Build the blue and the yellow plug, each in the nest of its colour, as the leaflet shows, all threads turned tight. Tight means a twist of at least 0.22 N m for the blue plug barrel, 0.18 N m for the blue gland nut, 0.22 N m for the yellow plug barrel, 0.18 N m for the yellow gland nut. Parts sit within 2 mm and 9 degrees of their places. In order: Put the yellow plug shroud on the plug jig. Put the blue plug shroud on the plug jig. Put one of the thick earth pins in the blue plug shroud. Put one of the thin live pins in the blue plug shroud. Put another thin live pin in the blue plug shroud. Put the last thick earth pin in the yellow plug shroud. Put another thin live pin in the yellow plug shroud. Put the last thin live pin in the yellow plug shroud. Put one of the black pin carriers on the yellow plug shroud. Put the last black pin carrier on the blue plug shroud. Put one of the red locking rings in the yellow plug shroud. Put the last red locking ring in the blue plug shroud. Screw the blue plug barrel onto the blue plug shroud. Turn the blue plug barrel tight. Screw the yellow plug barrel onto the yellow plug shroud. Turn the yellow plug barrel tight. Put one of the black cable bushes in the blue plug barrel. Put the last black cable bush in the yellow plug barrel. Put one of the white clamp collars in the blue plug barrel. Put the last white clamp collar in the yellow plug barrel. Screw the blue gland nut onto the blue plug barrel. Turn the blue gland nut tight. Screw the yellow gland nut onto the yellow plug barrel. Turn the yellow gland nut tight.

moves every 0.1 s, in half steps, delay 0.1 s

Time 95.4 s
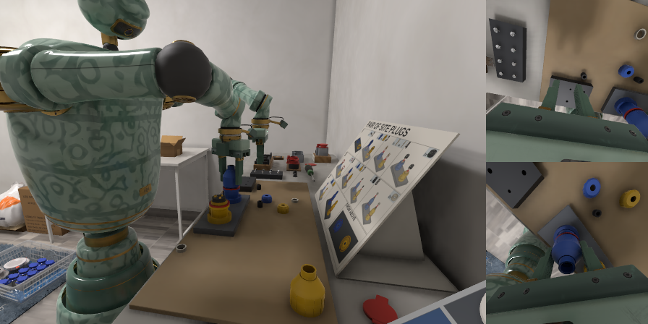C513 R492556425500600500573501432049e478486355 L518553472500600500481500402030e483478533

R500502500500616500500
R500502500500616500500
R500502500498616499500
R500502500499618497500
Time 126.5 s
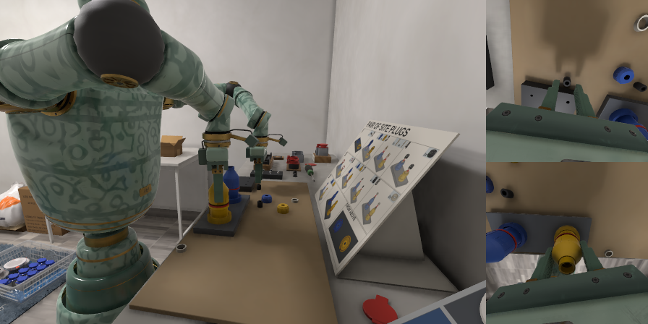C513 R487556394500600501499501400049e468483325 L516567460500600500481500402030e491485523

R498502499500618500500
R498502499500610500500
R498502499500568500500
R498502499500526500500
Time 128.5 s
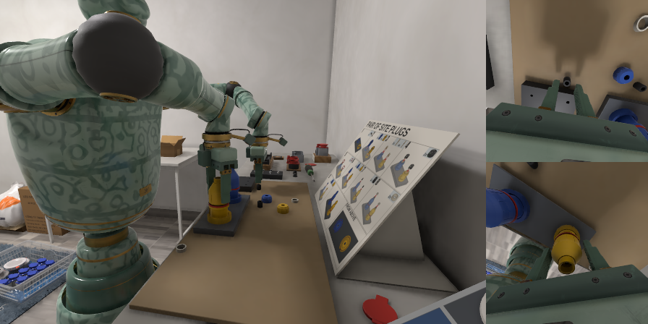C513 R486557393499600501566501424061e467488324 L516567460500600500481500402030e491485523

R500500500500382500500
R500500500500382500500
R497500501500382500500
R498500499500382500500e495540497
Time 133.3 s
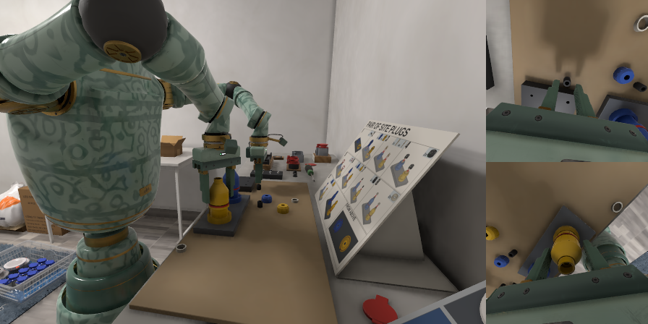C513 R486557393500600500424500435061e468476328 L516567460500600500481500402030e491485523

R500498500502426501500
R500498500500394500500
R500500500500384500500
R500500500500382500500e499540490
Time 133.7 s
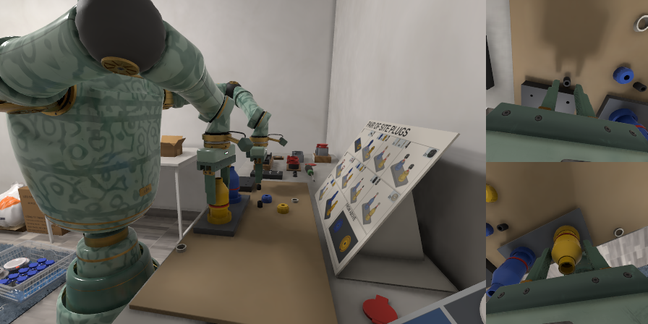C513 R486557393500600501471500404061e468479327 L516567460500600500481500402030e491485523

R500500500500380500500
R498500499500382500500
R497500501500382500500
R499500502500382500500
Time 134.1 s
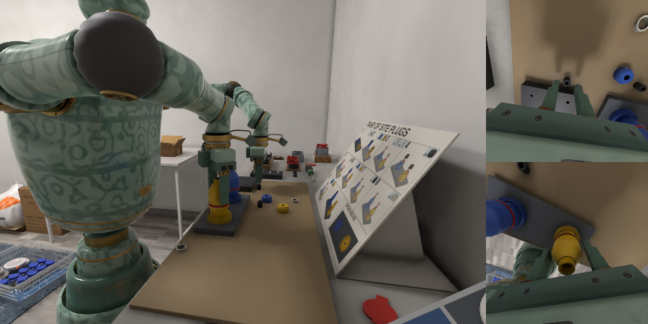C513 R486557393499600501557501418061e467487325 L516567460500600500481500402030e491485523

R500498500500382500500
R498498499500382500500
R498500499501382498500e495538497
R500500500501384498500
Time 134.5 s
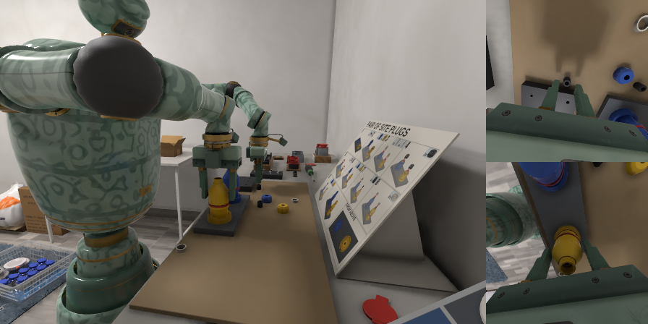C513 R486557393499600500600501492061e467493324 L516567460500600500481500402030e491485523

R500500500500382500500
R499500502498382499500
R497500501498382499500e496536502
R498500499500382500500
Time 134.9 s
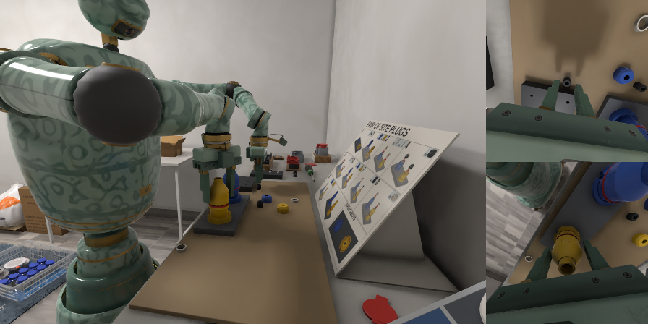C513 R486557394500600500569500572061e466500324 L516567460500600500481500402030e491485523

R500500500500382500500
R500500500500382500500
R497498501500382500500e492536507
R497498501500382500500
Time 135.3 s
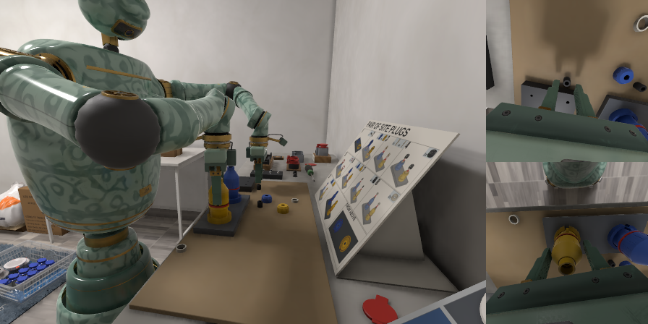C513 R487557393500600500488500599061e465508324 L516567460500600500481500402030e491485523

R500500500500382500500 L498500499
R500500500500410500460
R500500500500454500460
R499500502500488500460
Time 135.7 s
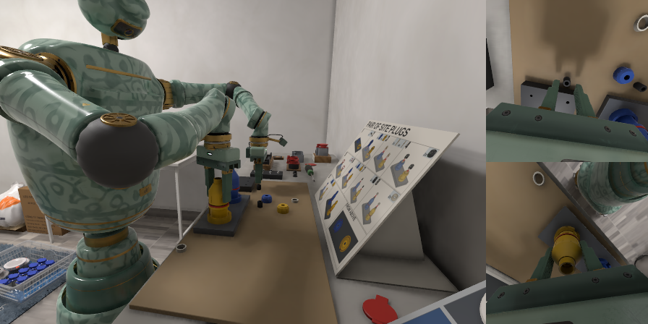C513 R486557393500600501425499566049e463515325 L516567460500600500481500402030e491485523

R499500502500500500490
R497500501500528500490
R498500499500574500490e503484495
R500500500500606500500
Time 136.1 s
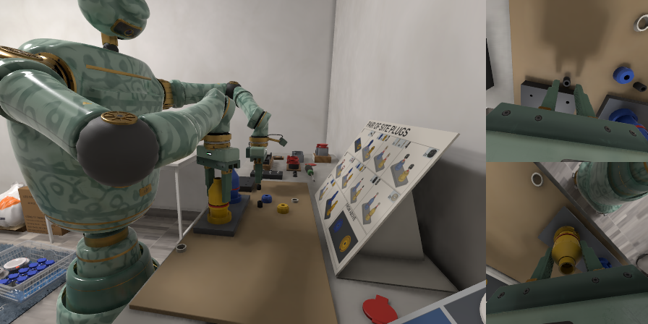C513 R486557393500600501434499575049e463514325 L516567460500600500481500402030e491485523

R500500500498616499500
R498500499498618499500
R498500499500620500500e506470494
R500500500500618500500
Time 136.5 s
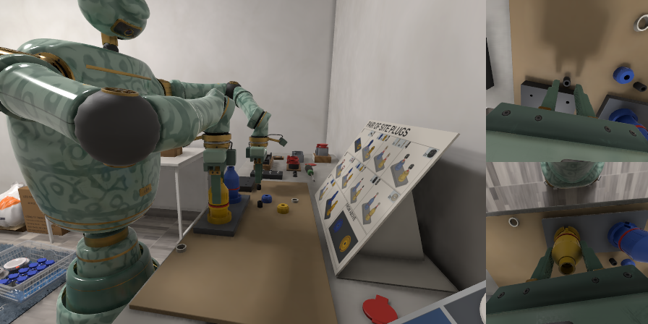C513 R486557394500600500515500599049e465507324 L516567460500600500481500402030e491485523

R500500500500618500500
R500500500498618499500
R500500500498618499500e504472500
R500500500500618500500
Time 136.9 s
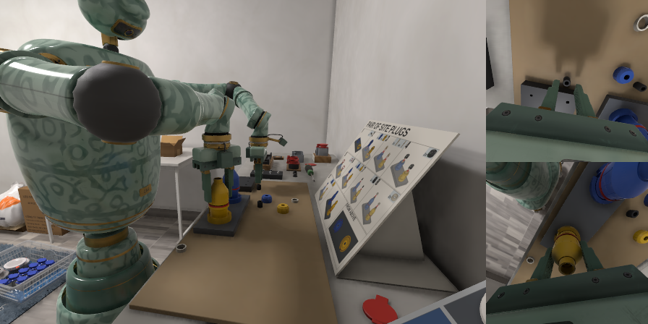C513 R486557394500600500586500551049e466500323 L516567460500600500481500402030e491485523

R498500499500618500500
R498500499500618500500
R500500500500618500500
R498500499500618500500
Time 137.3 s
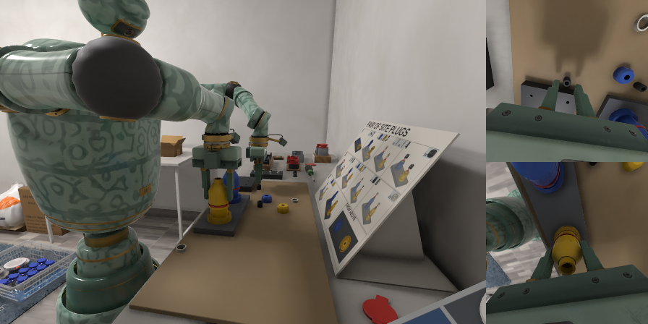C513 R486557393500600501594500466049e467493324 L516567460500600500481500402030e491485523

R498500499500618500500e503474506
R500500500499618502500
R500500500500620500500
R498500499500620500500
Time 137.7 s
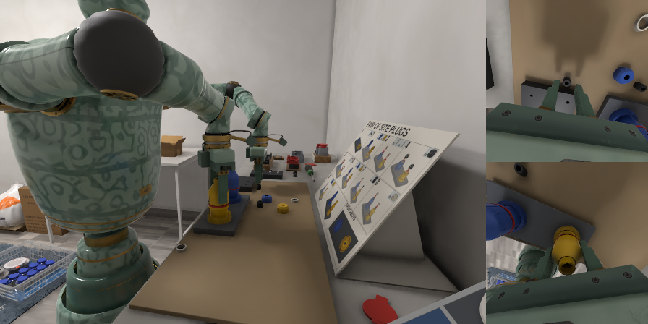C513 R487557393500600501532501405049e468487325 L516567460500600500481500402030e491485523

R498500499500618500500
R497500501500616500500
R497500501500618500500e501470510
R500500500500592500500
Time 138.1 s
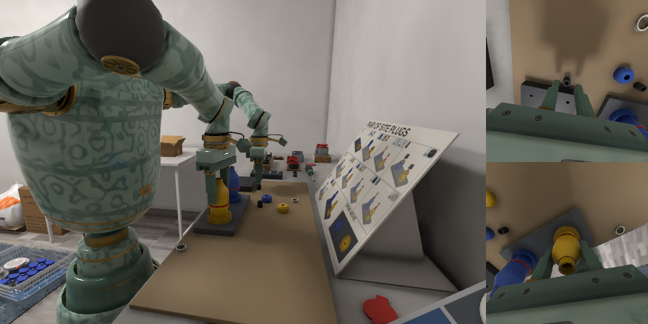C513 R486557393500600500447500415049e468479327 L516567460500600500481500402030e491485523

R500500500500546500500
hold
R500500500500500500500
hold
R498500499500500500512
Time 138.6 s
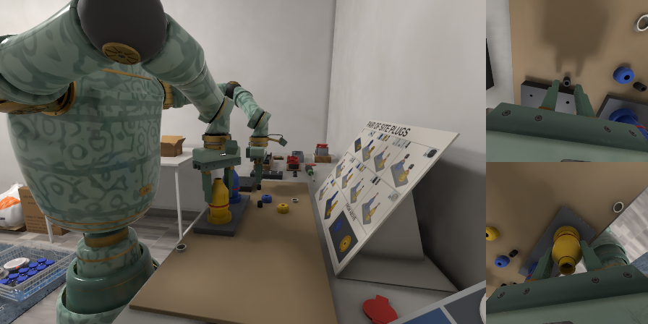C513 R486557393500600500424500435049e468476328 L516567460500600500481500402030e491485523

hold
hold
R499498502
R499498502500472500500
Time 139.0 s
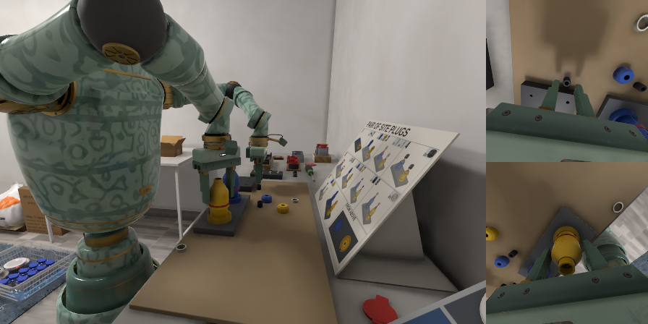C513 R486558393500600500424500436061e468476328 L516567460500600500481500402030e491485523

R500498500500426500500
R500500500500396500500
R498500499500386500500
R497500501500384500500e499538490
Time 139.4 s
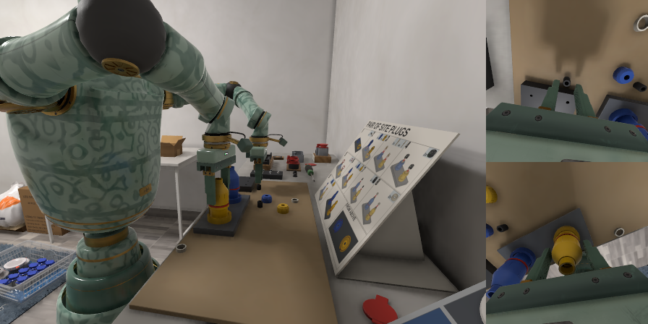C513 R486557393500600500470500404061e468480327 L516567460500600500481500402030e491485523

R499500502500384500500
R500500500500386500500
R500498500500384500500
R498498499500382500500
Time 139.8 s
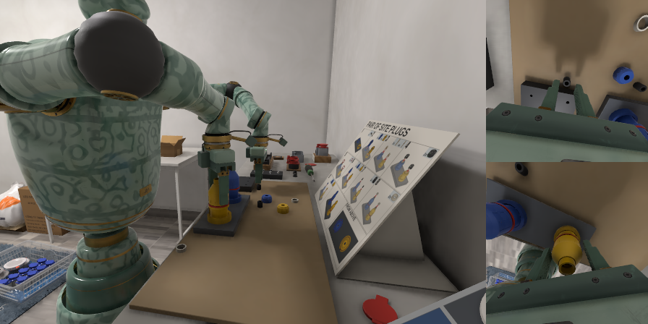C513 R487557393500600501554501416061e468487325 L516567460500600500481500402030e491485523

R498500499500384500500
R500500500498384499500e497536498
R500500500498384499500
R500500500500384500500
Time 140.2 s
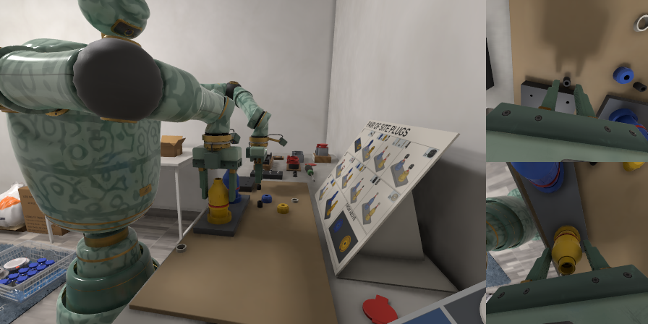C513 R487557393500600500599500487061e467494324 L516567460500600500481500402030e491485523

R498500499500386500500
R498500499500386500500
R499500502500384500500e496536502
R499498502500384500500
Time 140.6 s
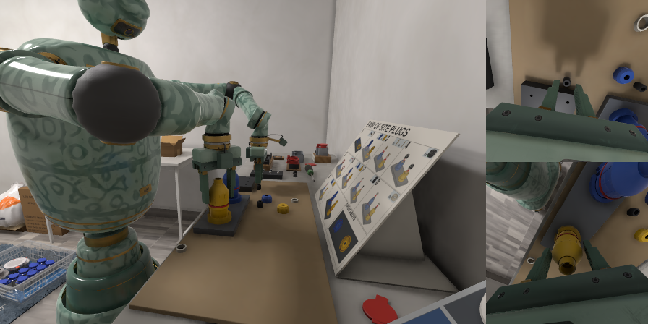C513 R486557393500600500574500567061e466500323 L516567460500600500481500402030e491485523

R499498502500384500500
R500500500500384500500
R498500499500384500500
R498500499500384500500e492538507
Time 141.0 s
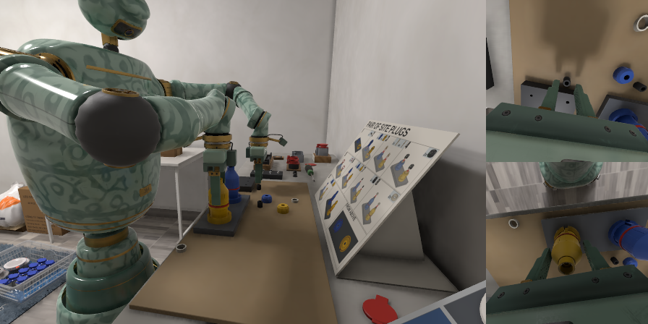C513 R486557393499600500496500600061e465507324 L516567460500600500481500402030e491485523

R499500502500384500500
R499500502500412500460
R497500501500456500460
R498500499500488500460
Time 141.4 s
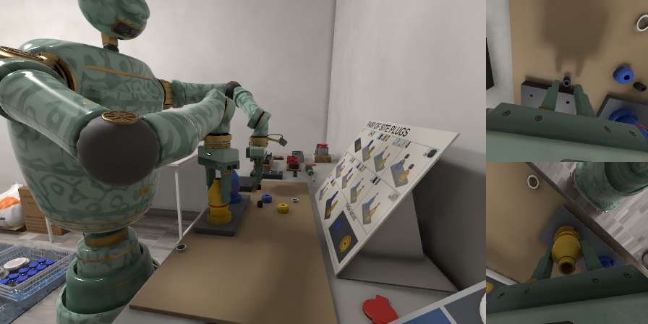C513 R486557393500600500431500573049e463514326 L516567460500600500481500402030e491485523

R498500499500498500490
R498500499500526500490
R498500499500570500490
R498500499500602500500e506474494
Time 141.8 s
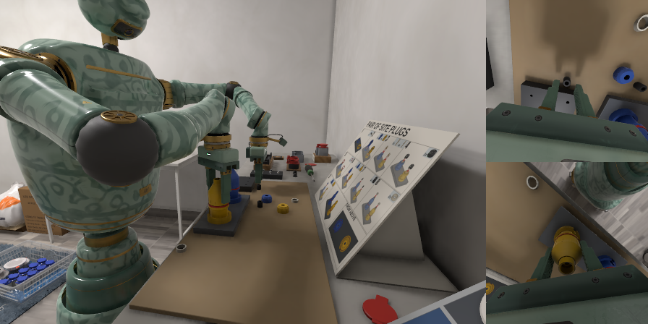C513 R486557393500600501441499580049e463514325 L516567460500600500481500402030e491485523

R498500499500612500500
R498500499500614500500
R497500501500612500500
R499500502500612500500e507472499
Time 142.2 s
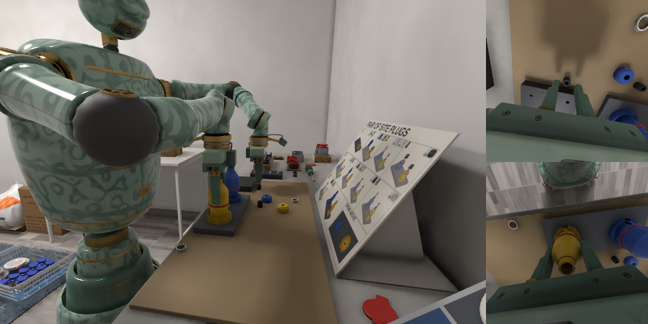C513 R486557393500600501519499598049e465507324 L516567460500600500481500402030e491485523

R500500500499612502500
R500500500500610500500
R498500499500612500500
R498500499500614500500
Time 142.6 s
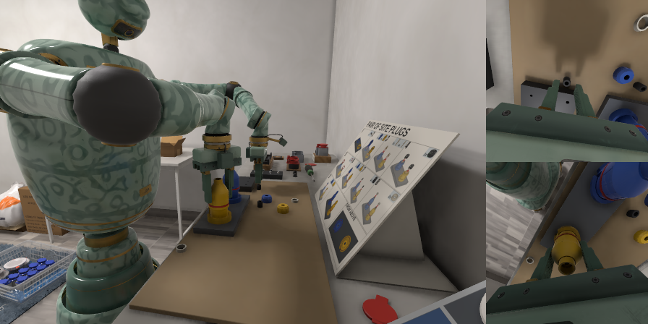C513 R486557393500600501586500551049e466501323 L516567460500600500481500402030e491485523

R499500502500612500500e503476502
R499500502498610499500
R499500502500612500500
R500500500500614500500
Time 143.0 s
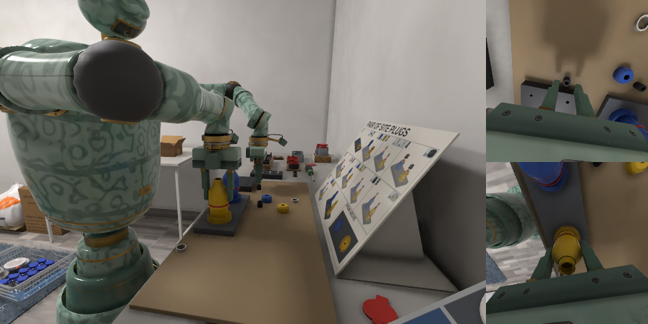C513 R486558393500600500596500470049e467494324 L516567460500600500481500402030e491485523

R500500500500612500500
R498500499500610500500
R498500499500610500500e501476503
R500500500500588500500
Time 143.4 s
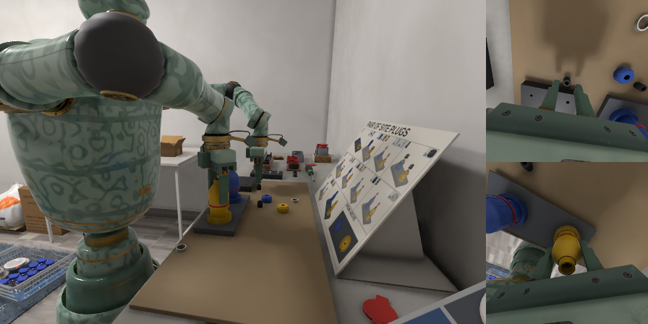C513 R486558393500600501542501409049e468487325 L516567460500600500481500402030e491485523

R500500500500542500500
R500500500500512500500
hold
hold
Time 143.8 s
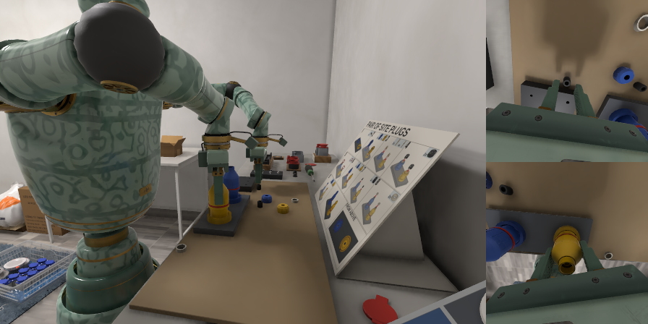C513 R486558393500600501514501401049e468485325 L516567460500600500481500402030e491485523

R500500500500522500500 L500512500
R500500500500544500500 L500524500
R500500500500554500500 L499522502
R500498500500558500500 L499514502
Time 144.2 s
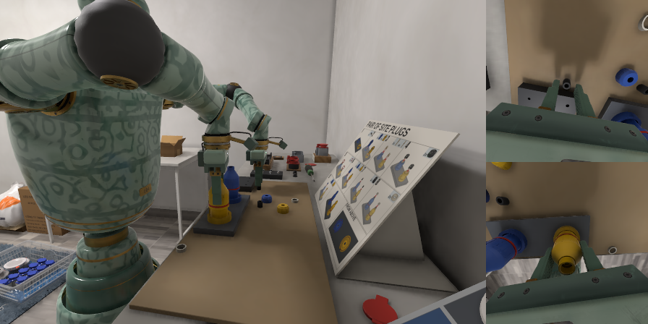C513 R486558393500600501494501400049e468484325 L516571460500600500481500402030e491486522

R497498501500558500500 L498506499
R495500501500558500500
R496498502500558500500
R500498500500558500500
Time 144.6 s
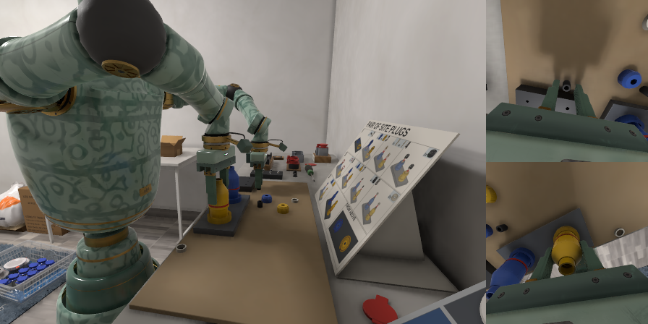C513 R486558393500600500456500410050e468480327 L516572460500600500481500402030e491488522

R500498500500556500500
R500498500500554500500
R500498500500538500500
hold
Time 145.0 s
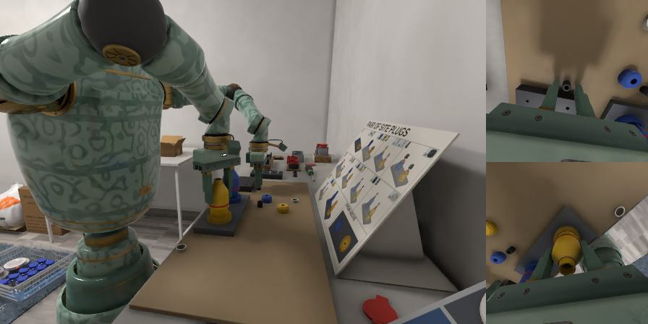C513 R487558393500600500426500432050e468477328 L516572460500600500481500402030e491488522

hold
R497498501500504500512 L500498500500500500470
hold
hold
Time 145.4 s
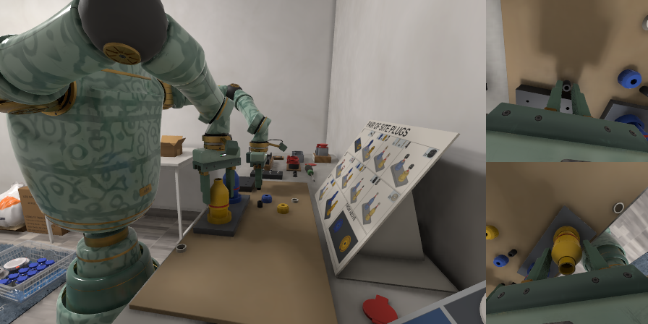C513 R486558393500600500424500435061e468476328 L516572460500600500481500402015e491488522

R500500500 L497500501
R500496500 L497498501
R500480500 L499488502
R500460500e492480493 L500474500
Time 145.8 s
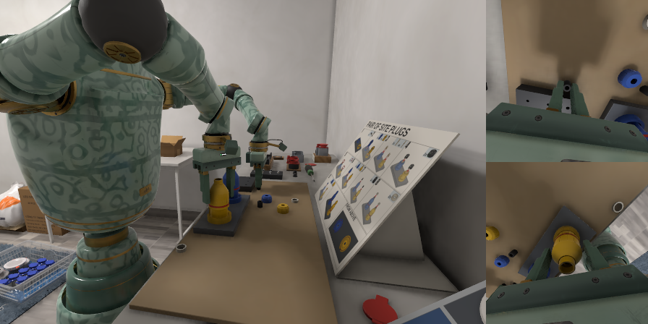C513 R486557393500600500424500435061e468476328 L516572460500600500481500402015e491488522

R503438495500496500497 L499450497
R511424488500488500487 L495432493
R530440471500474500500 L482422476e499448495
R552474454500460500486 L469420457499500502500e505444475
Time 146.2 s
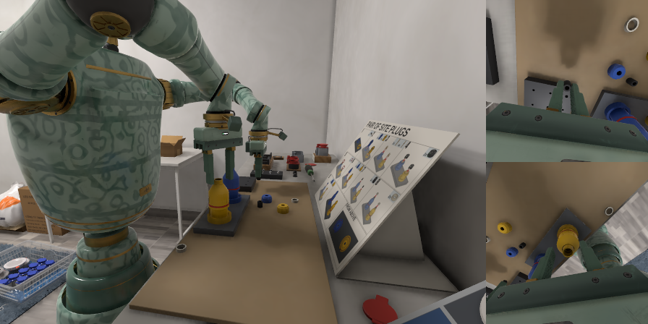C513 R489543392500600500428500430048e465469326 L515560458500600500481500402015e490482523

R568518442500450500500 L459422435
R571546439500448500495 L449422420
R554552450498458499500 L441430414
R534542469498472499500 L440440411
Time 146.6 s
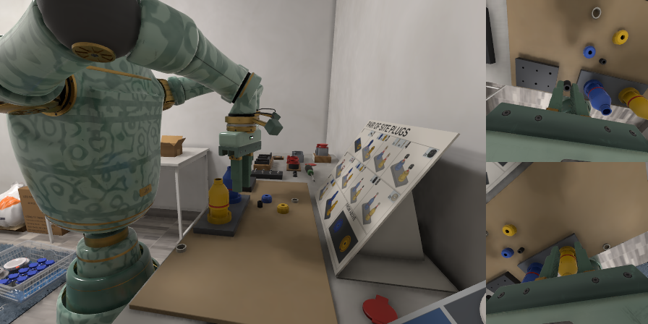C513 R503548380499600501457500410029e464477320 L505543444500600500481500402015e492470515

R515522486 L444466417
R505508496498496499500 L449490427
L463508447
L478516467
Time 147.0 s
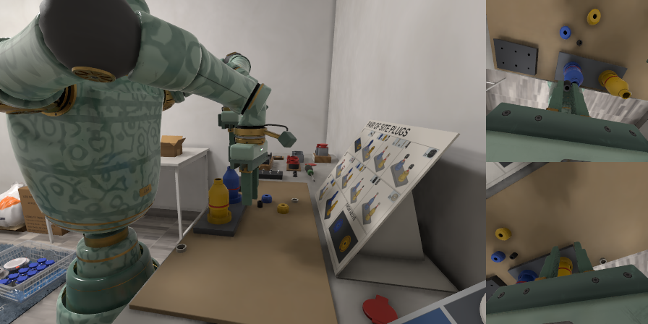C513 R506552377500600500465500406029e464482319 L494537427500600500481500402015e494461499

L490512485
L498504496
hold
hold
L500504500
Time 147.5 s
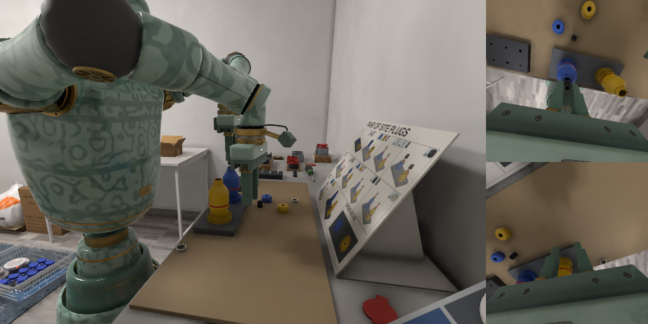C513 R506552377500600500465500406029e464482320 L492540424499600500481499402015e496462494

L500510500
L500512500
L498512499
L497514501
